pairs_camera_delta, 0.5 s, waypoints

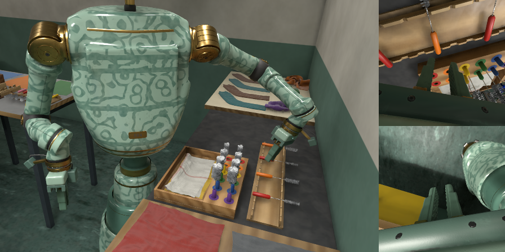R -380 236 857, -3 95 31, -19 -31 93, 15. L 299 116 1040, -43 82 38, -62 4 -79, 26. Base. Camera 646, 5 -90 -43

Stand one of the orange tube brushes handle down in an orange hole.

R: position x=+0 y=+0 z=+0 | L: position x=+7 y=+44 z=+15 rotation rx=+23.7 ry=-19.9 rz=+0.1 | base forward=+0 left=+0 turn_left=+0.0
